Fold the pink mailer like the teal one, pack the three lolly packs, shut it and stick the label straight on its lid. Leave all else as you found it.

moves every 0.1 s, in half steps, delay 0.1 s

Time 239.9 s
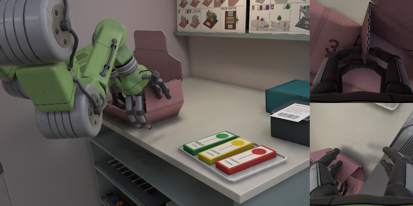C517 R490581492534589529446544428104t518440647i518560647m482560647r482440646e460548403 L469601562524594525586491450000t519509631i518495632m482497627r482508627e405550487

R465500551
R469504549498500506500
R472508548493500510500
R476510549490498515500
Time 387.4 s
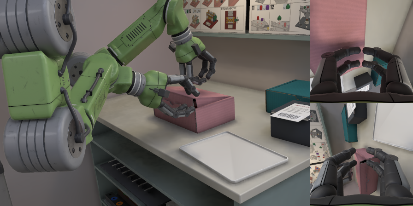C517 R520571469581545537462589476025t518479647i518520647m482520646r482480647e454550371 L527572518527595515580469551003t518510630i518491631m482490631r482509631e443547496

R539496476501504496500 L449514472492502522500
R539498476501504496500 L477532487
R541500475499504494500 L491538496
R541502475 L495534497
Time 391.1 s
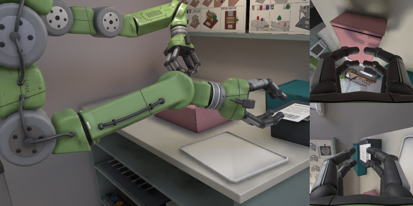C517 R564573445591532527473594479025t518479647i518520647m482520646r482480647e438555394 L519572542499582443580535549008t518512631i518488630m482488630r482512631e459518530

R515548513
R521540515
R524526519
R525512520
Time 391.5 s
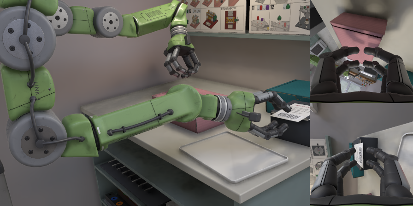C517 R570582449591532528474594479025t518479647i518520647m482520646r482480647e443557397 L519572542499582443580535549008t518512631i518488630m482488630r482512631e459518530

R519504515
R507498507
R499498502
hold
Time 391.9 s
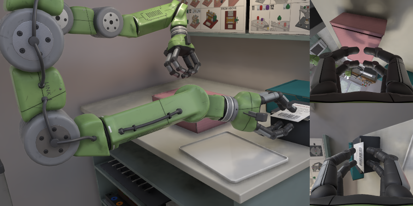C517 R572583451591532528473594479025t518479647i518520647m482520646r482480647e446558398 L519572542499582443580535549008t518512631i518488630m482488630r482512631e459518530

Rt500505500i500495500m500495500r500505500
hold
Rt500505500i500494500m500495500r500505500
Rt500505500i500494500m500495500r500505500
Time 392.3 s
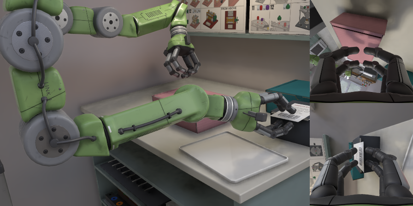C517 R572583451591532528473594479015t518484647i518516647m482516647r482484647e446558398 L519572542499582443580535549008t518512631i518488630m482488630r482512631e459518530

Rt500505500i500494500m500495500r500505500
Rt500505500i500494500m500495500r500506500
Rt500505500i500494500m500495500r500506500
Rt500505500i500494500m500495500r500506500
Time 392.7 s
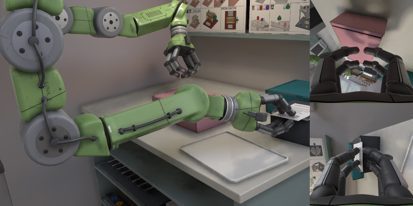C517 R572583450591532528473594479001t518491647i518508647m482509647r482490647e446558398 L519572542499582443580535549008t518512631i518488630m482488630r482512631e459518530

Rt500505500m500495500r500506500
Rt500501499i500497498m500498499r500504498
Rt500504497i500491495m500495497r500508495
Rt500507496i500486493m500491495r500513493
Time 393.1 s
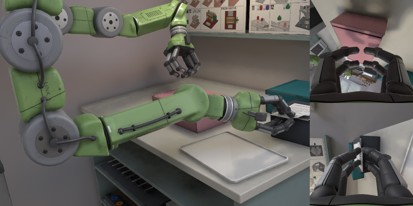C517 R572582451591532528473594479000t518493646i518507647m482505645r482492647e446558398 L519572542499582443580535549008t518512631i518488630m482488631r482512631e459518530

Rt500509496i500485493m500490495r500515493
hold
R497488498
R493468495499500502500
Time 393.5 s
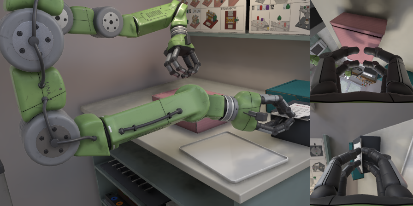C517 R572582451591532528473594479000t518494646i518506646m482505645r482493646e446558398 L519572542499582443580535549008t518512631i518488630m482488630r482512631e459518530

R488444492
R482426488
R472422495
R457430514
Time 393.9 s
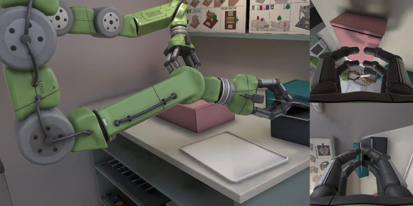C517 R567566450590533528473594478000t518494646i518505646m482506645r482494646e443556396 L519572542499582443580535549008t518512631i518488630m482488630r482512631e459518530

R444452539501502498500
R437478563501504498500
R437496578501504498500
R436500582501504498500
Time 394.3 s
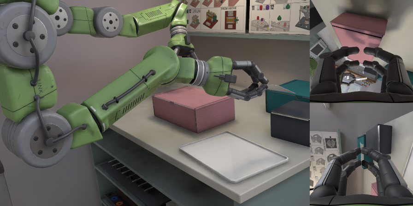C517 R555562462591532525473594480000t518494646i518505646m482506645r482494646e446556390 L519572542499582443580535549008t518512631i518488630m482488630r482512631e459518530

R434502581
R435502581501502498500
R435502581501502498500
R435502581500504500500
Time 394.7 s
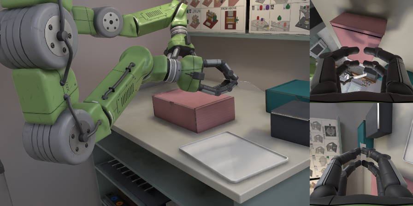C517 R539562482592530523474595481000t518494646i518505646m482506645r482494646e456557394 L519572542499582443580535549008t518512631i518488630m482488630r482512631e459518530

R435502581500504500500
R436502582
R436502580500502500500
R436500580500502500500
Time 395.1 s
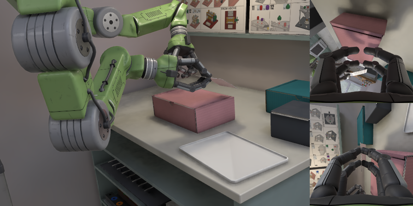C517 R525563500593530520474595482000t518494646i518505646m482506645r482494646e460558409 L519572542499582443580535549008t518512631i518488630m482488630r482512631e459518530

R436500580500502500500
R436502580500504500500
R449502560
R476500527
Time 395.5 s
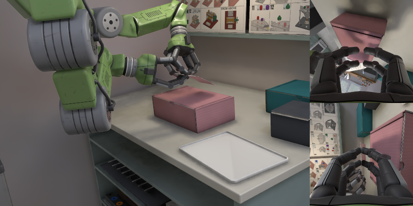C517 R513563515594529518474595483000t518494646i518505646m482506645r482494646e459556426 L519572542499582443580535549008t518512631i518488630m482488630r482512631e459518529

R495498504
Rr500512495
hold
hold
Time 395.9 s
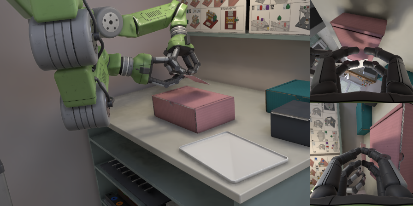C517 R513563514594530518473595483000t518494646i518505646m482506645r482494646e459556427 L519572542499582443580535549008t518512631i518488630m482488630r482512631e459518529

hold
R501498496
hold
hold
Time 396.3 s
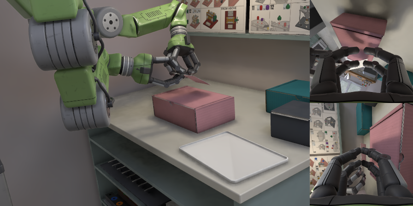C517 R514563514594530519473595483000t518494646i518505646m482506645r482494646e459556426 L519572542499582443580535549008t518512631i518488630m482488631r482512631e459518530

hold
R499520497501500498500 L503498471499502504500
R501540498 L510498446496506509500
R499540494499500504500e501504498 L514498437492508512500e527480482
R496534492495500511500e501504498 L514498437492506512500e527478482
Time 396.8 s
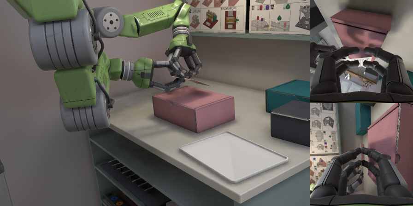C517 R514569514594529518474595483000t518494646i518505646m482506645r482494646e459556426 L520572535493581441579540546008t518512631i518488630m482488631r482512631e462517526

R493526493490500515500e501502503 L513498436495506511500
R491520492488500518500e501498506 L512500440495506511500
R493508495493500514500e502496504 L507508447494506508500
Re502498501 L502520458497504505500
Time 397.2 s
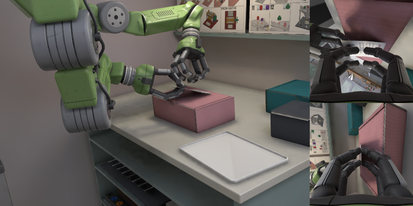C517 R512574513590541516463590477000t518494646i518505646m482506645r482494646e459556426 L523572522484577438578549540008t518512631i518488630m482488631r482512631e467515522

L499526473
L497528486
L495530494
R499498497500500500500t500507497i500491496m500492497r500507496 L495528497i500499501
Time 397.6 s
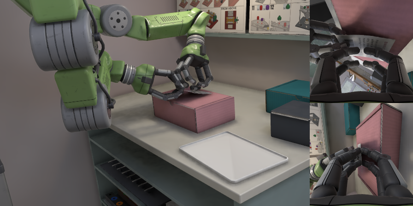C517 R512575513589542516462589476000t518494646i518505646m482507646r482496646e459556426 L524578517482576438578550538007t518512631i518489629m482488630r482512631e468518520

R501496498t500502499i500497499m500497499r500502499 L495518497i500498502
Rt500499500i500501500m500500499r500499500 L493516495499500502500t500504503i500498502
Rt500498500m500501500r500498500 Lt500505504i500497502
Rt500498500i500502500m500501500r500497500 Lt500507504
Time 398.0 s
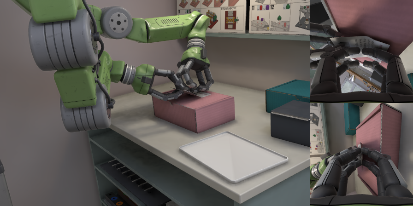C517 R512575513589542516462589476000t518493646i518507647m482509646r482495646e459556426 L524579517482576438578550539002t518507628i518490630m482488630r482512631e468519521

Rt500497500i500502500m500501500r500496501 L491512496t500508505i500497502
Rt500494500i500507500m500505500r500490501 Lt501509505
Ri500508499m500507500r500487501 Lt501510505i500497501
Rt500496500i500507499r500486502 Lt501510505
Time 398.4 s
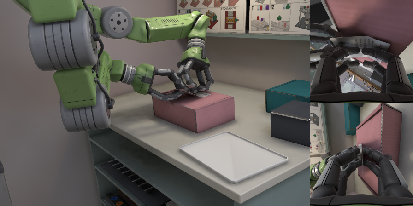C517 R512575513589542516462589476011t518487646i518514647m482513646r482493644e459556426 L524579517482577438578549539004t519508629i518489631m482488630r482512631e468519520

Ri500505499r500485503 Lt500511505
Ri500502499r500485504 Lt500511506i500497501
Ri500500499r500484504 Lt500512506
R501498498i500498499r500483505 Lt500512506i500496501
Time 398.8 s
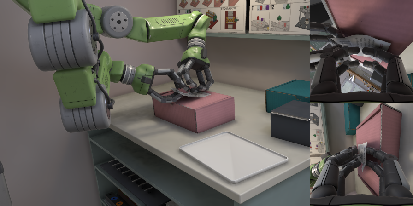C517 R512575513589542516462589476018t518485646i518519647m482516646r482491643e459556426 L524579517482576438578550539004t519509629i518489630m482488630r482512631e468518521

R495498494m500500501r500482506 Lt500513506
R488498489i500496500r500482506
R481496485i500495499r500483505 Lt500514506i500496502
R477496484i500494498r500485504 Li500496502
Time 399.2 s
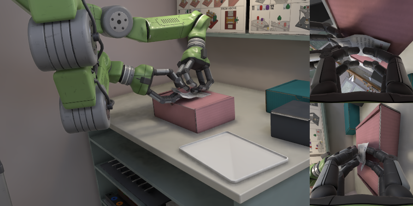C517 R510575512589542517462589476018t518485646i518519648m482516647r482481647e459557424 L525579517482577438578550539006t518510630i518488630m482488630r482512631e468519521

R474496482i500494497m500501500 Lt500515506
R479498485i500498500m500499500r500503500 Li500501500
R490502493i500500501r500511498 Li500502499
Rr500512497 Li500503499
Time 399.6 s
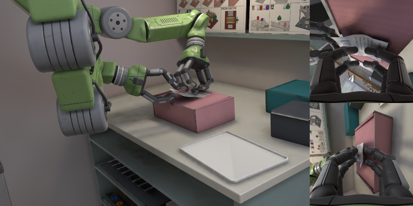C517 R505574509589542516462589476013t518485646i518514646m482516647r482474649e458557423 L524579517483577439578548539013t518515631i518486632m482488630r482512631e468519520

Ri500501500 Lt501509504
R502500501 L492518497495500504500
Lt501509505
Rr500501500
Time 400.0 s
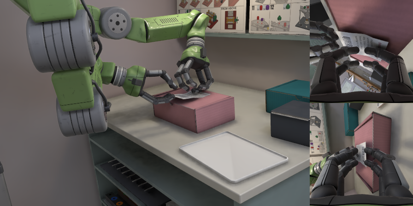C517 R506574509589542516462589476014t518485646i518515647m482515647r482484647e458557423 L524579517484577439578548540010t519514631i518488631m482488631r482512631e467520520

hold
Lt500508505
R502500501
R501500503 Lt500508504
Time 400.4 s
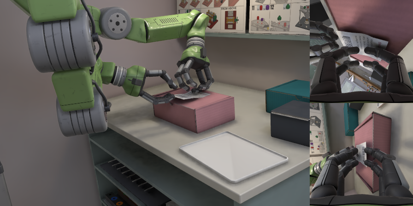C517 R506574509589542516462589476014t518485646i518515647m482515647r482485647e458557423 L524579517484577439578548540009t519513631i518488631m482488630r482512631e467519520

hold
hold
Lt500508504
hold
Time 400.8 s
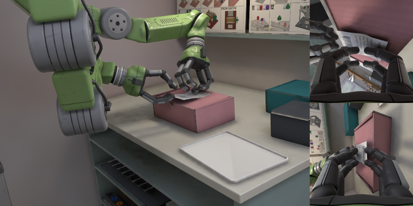C517 R506574509589542516462589476014t518485646i518515647m482515647r482485647e458557423 L524579517484577439578548539009t518513631i518488631m482488631r482512631e467519520

R509494477499498502500 L491510496
R520482439498492503500 L491496496t501507504
R533472413497490505500t500494501i500506500m500506500r500495500 L494492498503496502500t501513503i500495500m500495500r500505500
R542468407495492507500t500488501i500511500m500511500r500489500 L499496502517490500500t501516502i500491500m500491500r500509500
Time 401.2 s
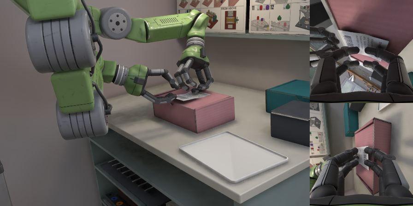C517 R510571499587545519461588473016t518484646i518516647m482516647r482484647e459558411 L524578517484578440578548541016t519519634i518487631m482487631r482513631e466520519

R548464412492496509500t500484500i500516500m500516500r500484500 L502502501529486496500t500514501
R557462420489498512500t500483500i500518500m500518500r500482500 L501506503535484495500t500509500
R563464429487500515500t500483500i500518500m500518500r500482500 L501506506535482495500t500502499
R566464432486502517500t500484500i500518500m500518500r500482500 L504506508532482495500t499498498
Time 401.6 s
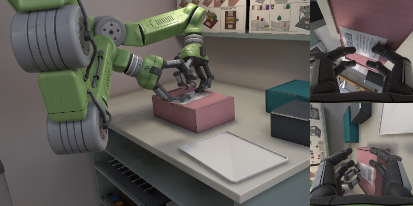C517 R522564481582555518453581465057t518463647i518536647m482536647r482464647e459557399 L525579519492591459573533560037t519532634i518479631m482479631r482520631e460528513

R568464433486502517500 L506506509533484494500t499492498
R569464431487502515500 L505508506535486495500t500491498
R552472446489500512500 L505508503535484495500t500493498
R523486474 L503506502533484494500
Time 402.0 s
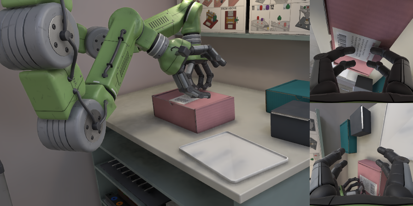C517 R536557467574566513444572458079t518453647i518548647m482548647r482452647e457555401 L527581521500599483565513575028t518522631i518479631m482479631r482521631e456534506

R505496493 L498508499531488494500
L492514497526494494500
R497500501500502500500 L482514490518498495500
L471508482
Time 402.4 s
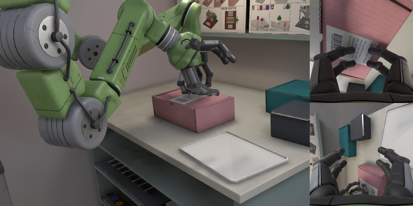C517 R537556466574566512443571458079t518453647i518548647m482548647r482452647e458555401 L526584521505600502561495579026t518521631i518479631m482479631r482521631e450539500

L466500479502500501500
L464500478
L466496479500500500500
L468492480
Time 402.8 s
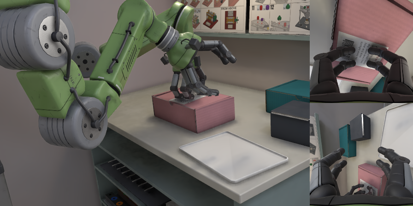C517 R537556466574566512443571458079t518453647i518548647m482548647r482452647e458555401 L519584516505600503561494579026t518521631i518479631m482479631r482521631e443542497

L470478491t500506500i500494500m500494500r500506500
L470460508501502496500t500511501i500488501m500488501r500512501
L464448531502506489500t500514506i500484508m500484508r500516508
L450448555504510483500t500514513i500484514m500484514r500516514
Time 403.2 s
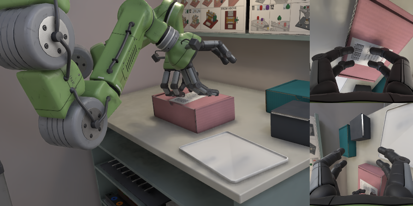C517 R537556466574566512443571458079t518453647i518548647m482548647r482452647e458555401 L513577517508600504562492578042t518529631i518471632m482472632r482528632e437542497

L440448570504512481500t500510512i500489511m500488512r500512512
L437450573505512479500i500495506
L437450573505512479500m500499502
L439450572505512479500
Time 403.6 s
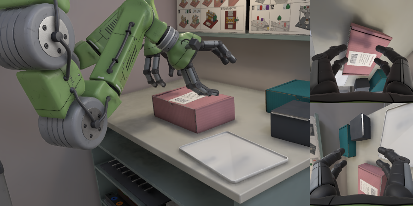C517 R537556466574566512443571458079t518453647i518548647m482548647r482452647e458555401 L501566532524597505566480572068t518541645i518457645m482457645r482543645e425542498

L453460555504508483500
L477482526t500502500
hold
hold
